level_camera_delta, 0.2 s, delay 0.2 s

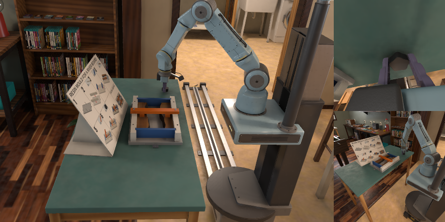R 22 735 1529, 1 100 -1, 10 1 99, 37. Base. Camera 1555, 2 49 87, 100 -5 0

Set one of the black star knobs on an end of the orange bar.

R492447479500493499488 B500500500
